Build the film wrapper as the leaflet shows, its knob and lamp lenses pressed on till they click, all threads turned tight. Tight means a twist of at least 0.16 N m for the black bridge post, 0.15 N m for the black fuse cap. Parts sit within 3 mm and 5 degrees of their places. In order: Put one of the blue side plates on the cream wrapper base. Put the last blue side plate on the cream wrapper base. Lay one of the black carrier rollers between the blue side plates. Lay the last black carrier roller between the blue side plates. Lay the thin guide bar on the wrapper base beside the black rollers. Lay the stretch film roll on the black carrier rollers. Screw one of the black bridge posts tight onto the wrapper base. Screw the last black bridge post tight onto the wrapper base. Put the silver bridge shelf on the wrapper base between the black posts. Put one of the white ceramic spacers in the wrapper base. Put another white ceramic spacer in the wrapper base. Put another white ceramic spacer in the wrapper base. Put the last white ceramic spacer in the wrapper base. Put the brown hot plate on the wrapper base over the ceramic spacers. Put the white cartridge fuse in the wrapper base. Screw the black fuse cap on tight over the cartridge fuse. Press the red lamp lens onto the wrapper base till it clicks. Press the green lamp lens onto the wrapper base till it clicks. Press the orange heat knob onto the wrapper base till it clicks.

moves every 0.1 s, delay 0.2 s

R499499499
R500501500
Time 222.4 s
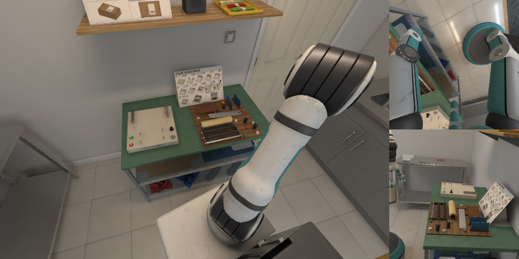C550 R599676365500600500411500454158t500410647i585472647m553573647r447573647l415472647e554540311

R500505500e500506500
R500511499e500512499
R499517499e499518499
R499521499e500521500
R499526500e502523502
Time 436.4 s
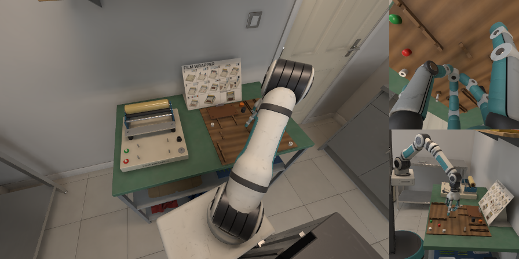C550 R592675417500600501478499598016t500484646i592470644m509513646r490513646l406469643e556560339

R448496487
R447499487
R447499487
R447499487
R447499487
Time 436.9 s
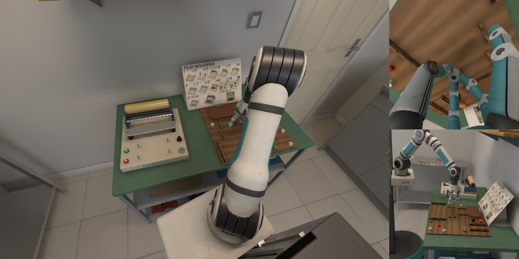C550 R565672410500600500478500598016t500484646i589471645m509513646r491513646l410471645e543549332

R447499487
R448499487
R448499486
R448498487
R448499487
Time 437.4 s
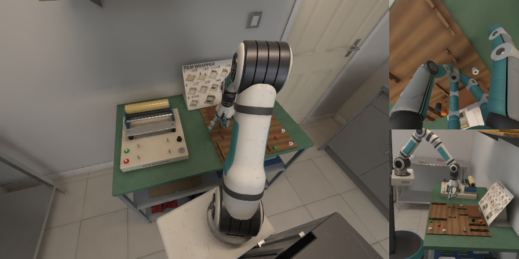C550 R536672404500600500478500598016t500484646i589471645m509513646r491513646l410471645e532544327

R448499487
R448499487499499501500
R448499488
R448499488
R448499487
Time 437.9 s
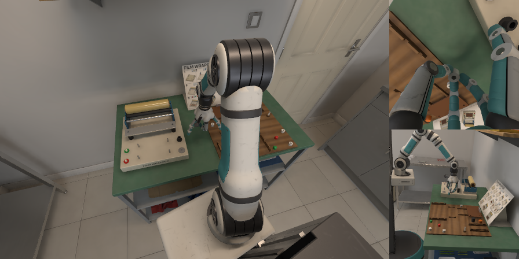C550 R508672397500600500478500597016t500484646i589471645m509513646r491513646l410471645e521541323

R448499487
R448499488
R448500488500500500500
R448500487
R448499487
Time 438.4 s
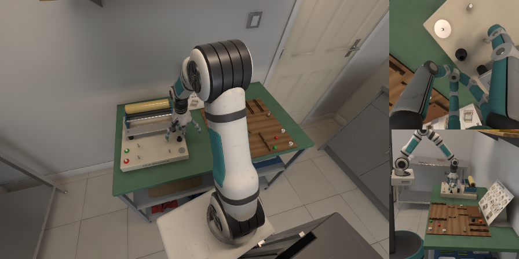C550 R480672391500600500478500597016t500484646i589471645m509513646r491513646l410471645e511542321

R449498488
R449499488
R449500488
R449501488
R449503488
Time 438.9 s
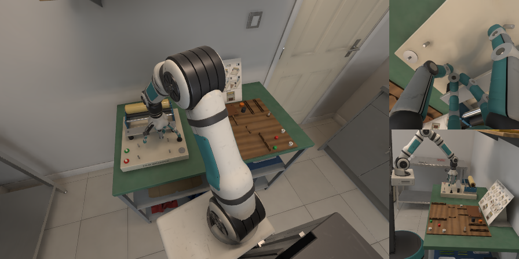C550 R452672385501600500478500597016t500484646i589471645m509513646r491513646l410471645e499545320

R451507488
R455511489
R464512491
R475511493
R488506496t500510494m495491495r506495496l501500500
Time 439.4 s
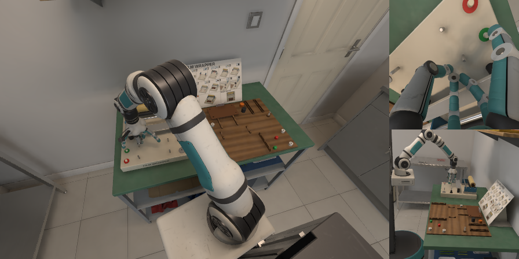C550 R426676379501600500478500597016t500484646i589471645m509513646r491513646l410471645e486552321

R497501499
hold
hold
hold
hold
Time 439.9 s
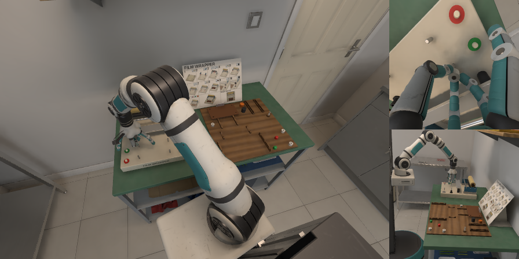C550 R421678377500600500478500597016t500484646i589471645m510513646r491513646l411471645e481556322

R502499500
R503499500
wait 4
R502501500
R502502500
R502502500
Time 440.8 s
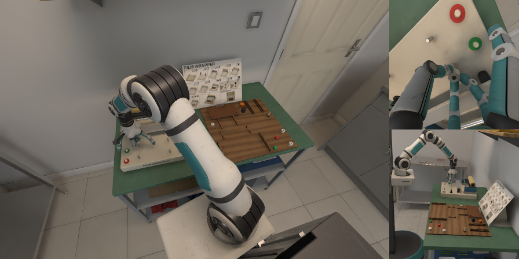C550 R421679377500600500478500597016t500484646i589471645m510513646r491513646l411471645e482555322

R502502500
R502503499
R501503499
R501503500
R501503500
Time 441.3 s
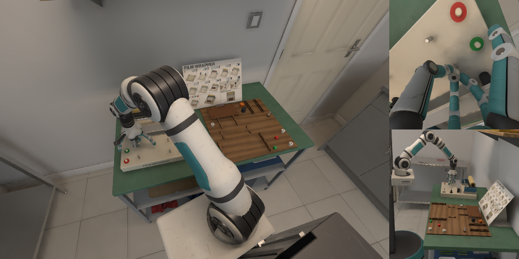C550 R422680378500600500478500597016t500484646i589471645m510513646r491513646l411471645e481556322

R501503500
R501503499501499501500
R502503499503499501500
R502503498505500501500
R501503498505500501500m493492494
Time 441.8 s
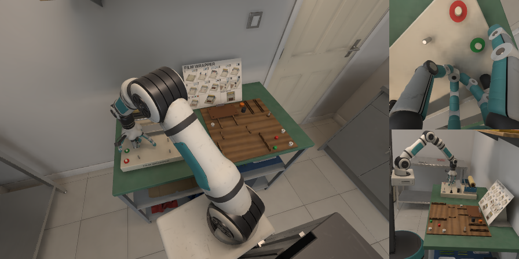C550 R421683378500600500477500597016t500484646i589471645m510513646r491513646l411471645e481557323

R501503498505500501500
R502504499505500501500
R502504498504500502500
R502504498504500502500
R502504498505500501500
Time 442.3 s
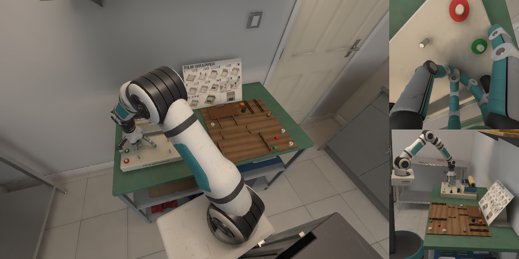C550 R421685377498600509477491597016t500484646i589471645m509513646r491514646l411471645e481556321

R502504498505500501500
R502503499504500501500t500508496m493490494r505493496
hold
hold
R502499499t500506497m495492495r504494497
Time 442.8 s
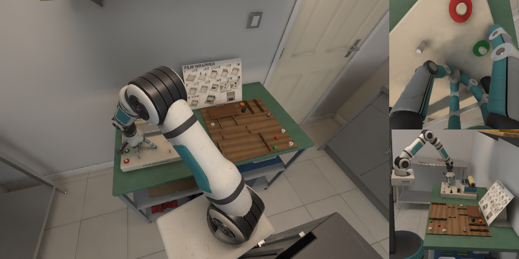C550 R421687377496598517477483596017t500485645i589471645m510514646r491514646l411471645e480555319

Rt500502499m498497499r501498499
Rt500499500m500501500r500500499
Rr500501500
Rt500499500m500500499
R501498500t500499500m500500499r499501500
Rt500496500m502502499r498502499
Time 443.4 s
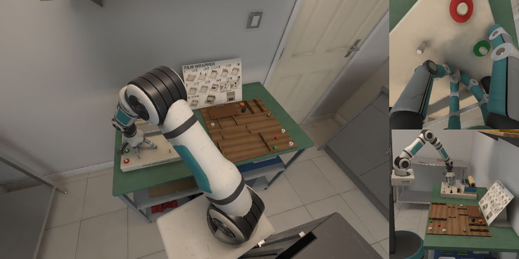C550 R422687377496598517477482596020t500484645i590471645m511516647r490516646l411471645e480555319

Rt500495500m502503499r497503499
Rt500497500r498502500
Rm501501500
Ri501499499l498499499
hold
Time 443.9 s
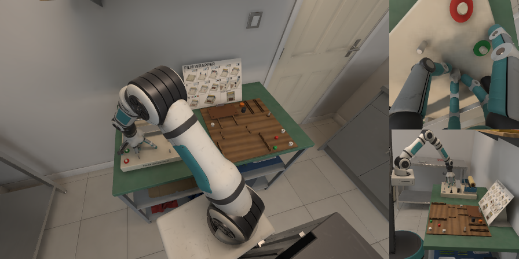C550 R422687377496598517477482596027t500479645i590471645m513519646r488518646l411471645e480555319

hold
R503487497i501500500
R508476496t500498500i506499497m501502500r499502500l495499497
R523476497499500500500t500497501i511497494m502502501r498502501l488497493
R540484500t500496501i513496492r498502500l487496492
R550490502i512496492m501501500l488496492
R553494503499500499500i510496493l491497493
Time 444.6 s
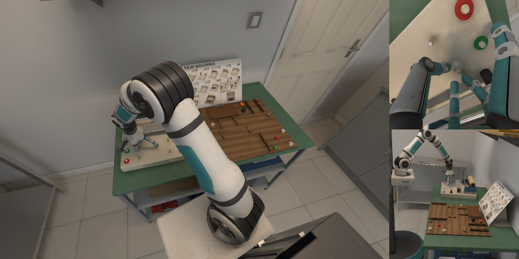C550 R426680376496598517477483596031t500478646i596469642m514520646r487520646l405469642e485550316

R554495503498500499500i508497494l492498494
R554496503i505498495l494498495
R555497503i503499497l496499497
R555497502499500499500l498499498
R554498503498500499500
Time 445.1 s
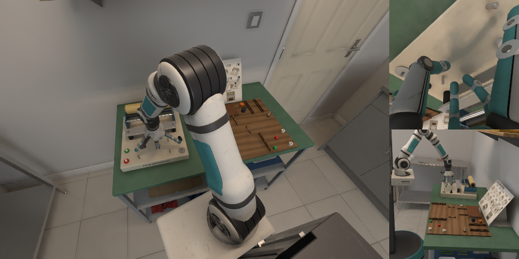C550 R453677378496599515477485596034t500475646i611464631m515520646r486521646l389464631e500541314

R554499503i504499496
R554499503
R555499502499500499500
R555499503
R554499503499501499500
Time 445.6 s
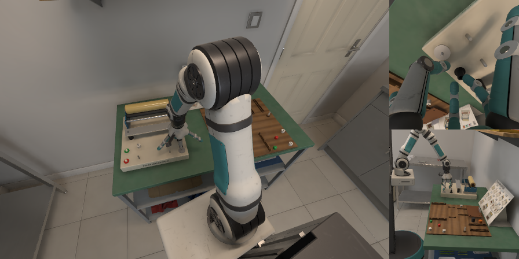C550 R481676379496599513477487596034t500475646i611464631m515521646r486521646l388463629e512537311

R554499503499501499500
R554499503499500499500
R554499503499500499500
R554499502499500499500
R554500502498500499500
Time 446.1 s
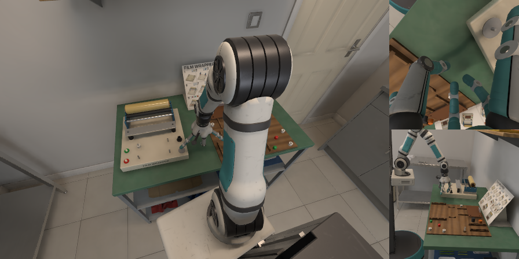C550 R510676381497599511477489597034t500475646i611464631m515521646r486521646l387463629e522535311

R554500503
R554500504
R554499503499500499500
R554499503
R554499503499500498500
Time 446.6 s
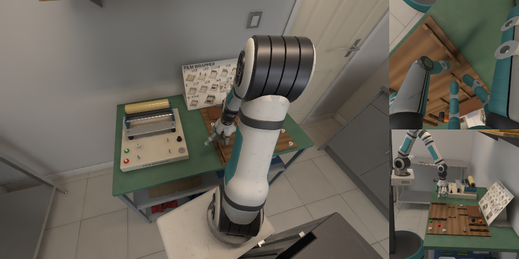C550 R538676383497600508477491597034t500475646i611464631m515521646r486521646l387463629e532536313

R554500503
R554500503498500499500
R554500503
R554500503
R553500503499500499500
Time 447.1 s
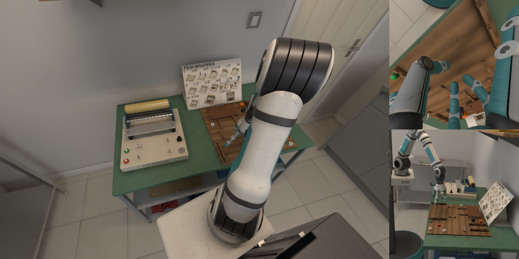C550 R567676384498600506477494597034t500475646i611464631m515521646r486521646l387463629e542539317

R553501503
R553503503499500498500
R553504502
R552506502499501499500
R552507502498501499500
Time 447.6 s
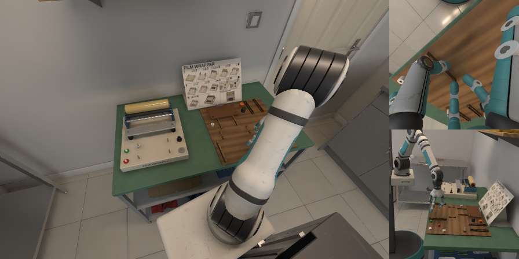C550 R596677386498600504476496597034t500475646i611464631m515521646r486521646l387463629e555546322

R552509503
R552510503499500499500
R550511502
R547511502499500499500
R538509501
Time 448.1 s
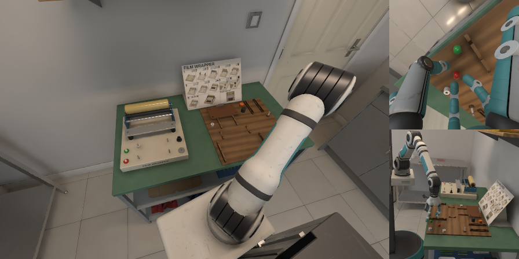C550 R624682388499600501477499597034t500475646i611464631m515521646r486521646l387463629e570557327

R527507501
R514503501
hold
hold
R499499499
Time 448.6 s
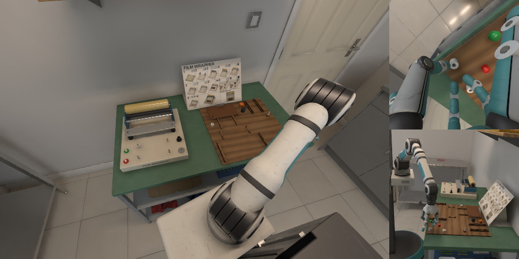C550 R641687389499600500477500597034t500475646i611464631m515521646r486521646l387463629e580569330

hold
hold
R498499499
R497499499
hold
hold
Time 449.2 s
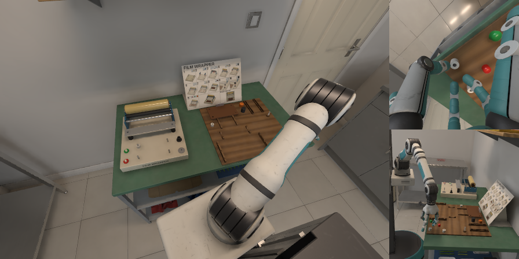C550 R641687389500600500477500597034t500475646i611464631m515521646r486521646l387463629e580569330

hold
R500507499
R500514499
R499518499
R499517500
R499517499
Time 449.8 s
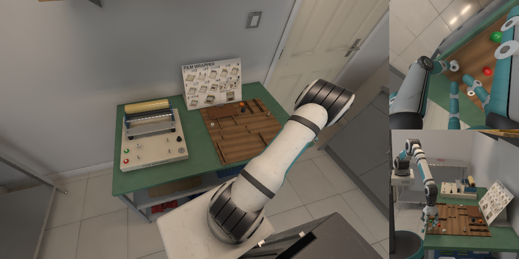C550 R641690389500600500477500597034t500475646i611464631m515521646r486521646l387463629e580570330

R500514499
R500508499
hold
hold
Rt500501500i502499498m499499500r500499500
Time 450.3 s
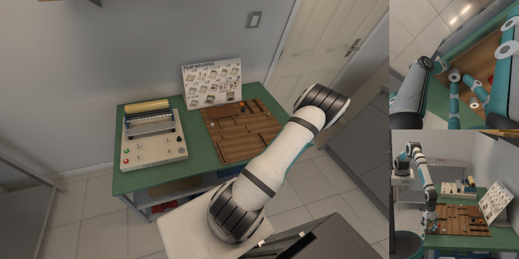C550 R641698388500600500477500597034t500475646i611464631m515521646r486521646l387463629e582574332

Rt500504500m497496500r502497500
Rt500504500
Rt500504500m497496500r502497500
Rt500504500m497496500r502496500
Rt500504500m497496500r502497500
Rt500504500m497496500r502496500
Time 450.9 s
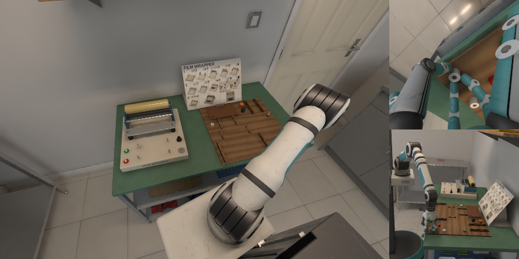C550 R641698389500600500477500597025t500480646i611464631m512516646r487518646l387463629e582574332

Rt500504500m497496500r503496500
Rt500499500m500500499
Rt500501499m499498499r501500500
Rt500506497i500500499m497495497r502497498l502501502
Rt500511495i497501503m495493496r504495496l506502505
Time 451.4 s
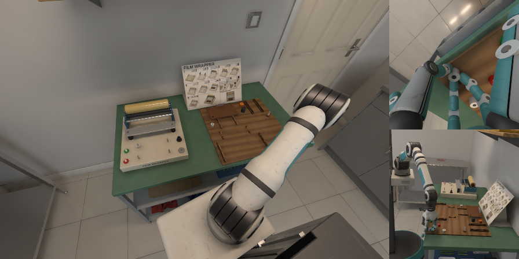C550 R641698389500600500477500597019t500482647i611464630m510514647r490514647l387463629e582574332

Ri494502505m494493496r504494496
Ri494502505m494492495l506502505
Ri494502505r504493496l506502505
Rt500509495i494502505r505493496l506502505
Rl506502504
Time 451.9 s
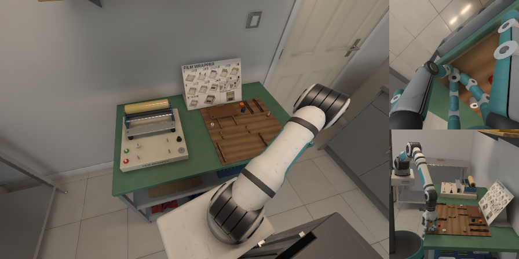C550 R641698389500600500477500597016t500484646i605466636m509513647r490513646l394465635e582574332

R499496499t500510495l506502504
R499486499l506502504
R497474500m494491495l507502504
R490466499l507502504
R481463499
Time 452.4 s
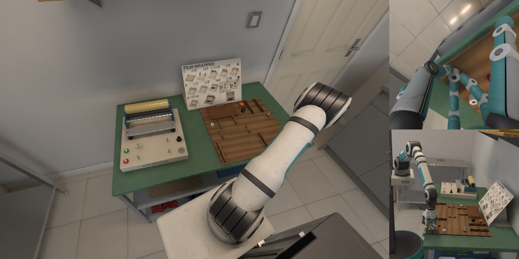C550 R641694388500600500477500597016t500484646i600468640m509513647r490513646l403468641e581573332

R469465499r505493495l504502502
R459469499
R451479499
R447489499
R446497499
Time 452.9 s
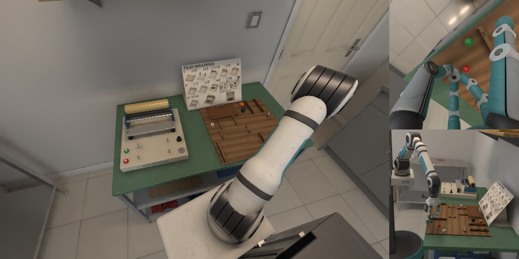C550 R626677388500600501477500597016t500484646i600468640m510512647r490513646l410471645e571558327

R446499499
R445499499
R445499499
R445499499
R445499498
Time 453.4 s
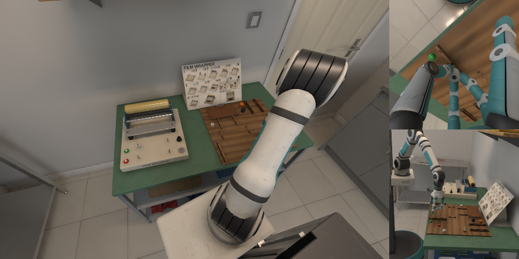C550 R598676388500600500477500597016t500484646i600468640m510512647r490513646l410471645e557548324

R446499499
R446499499
R446499499
R446499498t500510494m493492494r505494496l501500500
R446499498
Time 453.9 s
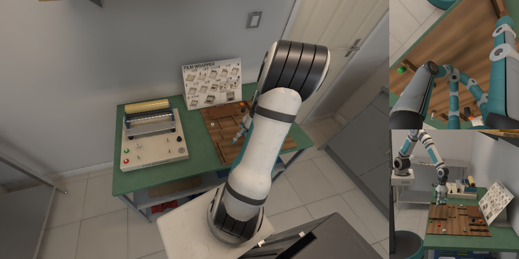C550 R569676388500600500477500597016t500484646i600468640m510512647r490513646l410471645e544542321

R446499499
R446499499
R446499498
R446499499
R446499499
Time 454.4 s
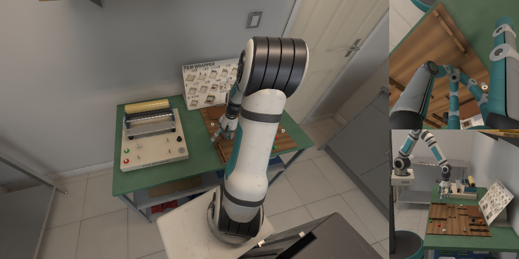C550 R540676388501600500477500597016t500484646i600468640m509513646r490513646l411471645e533539319

R447500499
R447499499
R447499499
R446499499
R446500499
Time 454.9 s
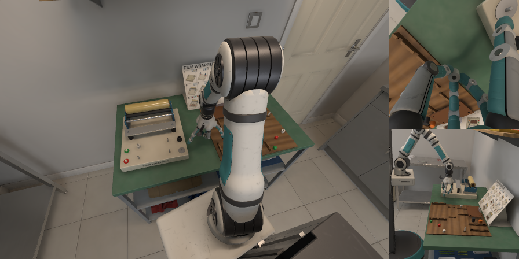C550 R511676387501600500477500597016t500484646i600468640m509513646r490513646l411471645e522539318

R447500499
R447499499
R447500499
R449503499
R452505499
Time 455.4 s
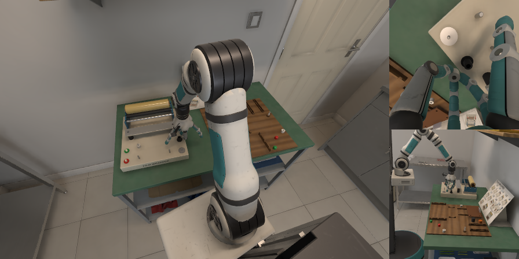C550 R482676387500600500477500597016t500484646i600468640m509513646r490513646l411471645e511541320

R461505500
R471505500
R486503499
R497500499
hold
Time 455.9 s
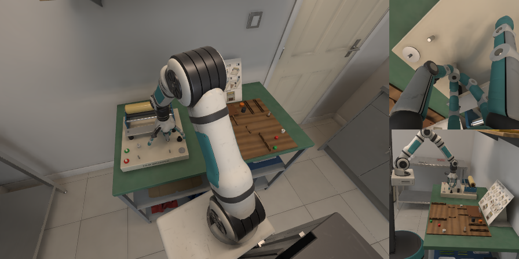C550 R461679387500600500477500597016t500484646i600468640m509513646r490513646l411471645e501546323

R501499500
hold
R502501500
R503503500
R503504500
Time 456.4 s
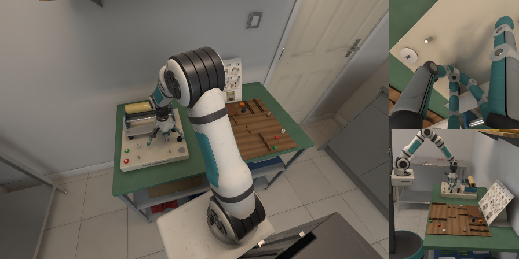C550 R460679387500600500477500597016t500484646i600468640m509513646r490513646l411471645e500546323

R502503500
R501503500
R501503500
R501503500
R501503500
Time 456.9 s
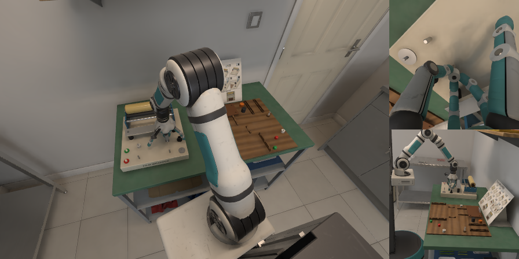C550 R461681387500600500477500597016t500484646i600468640m509513646r490513646l411471645e499547325

R501504499501500500500
R501504499503500501500
R501504498505500501500
R502504498505500501500
R502504498505500501500
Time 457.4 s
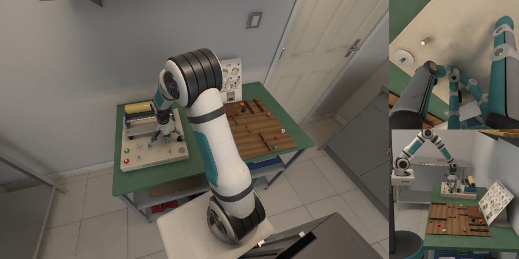C550 R461684387499600503477497597016t500484646i600468640m509512646r490513646l411471645e499548325

R501504498505500501500
R501503498505500502500
R501503498504500502500
R502504499504500501500
R502505499504500501500
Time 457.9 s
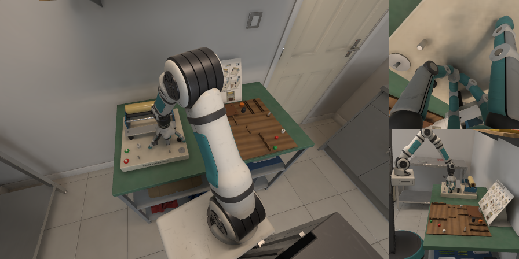C550 R461686387497599512477487597016t500485646i600468640m509513646r490513646l411471645e499547323

hold
R501500499501500500500
hold
hold
Rt500507497m495493496r505495497
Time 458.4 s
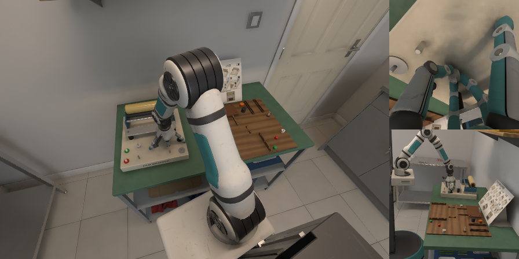C550 R461688386496599516477483596016t500485645i600468640m509513646r490514646l411471645e499546323

R501499499t500502499m498498499r502498499
Rt500499500m500501500r499500500
hold
Rm501500499r500500499
Rt500499500m501500499r500501499
Rt500496500i501500499m502502499r499503499l498499499
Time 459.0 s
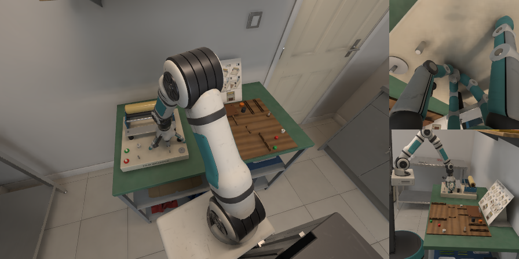C550 R461687386496599516477483596019t500484646i600468640m510515647r488515647l411471645e499546323

Rt500493501i505498496m504505500r497504500l491497495
Rt500492501i508497494m503504500l487496493
Rt500492502i509497493r499502501l487496492
Rt500493502i508498493l486495490
Rt500494502l489496491
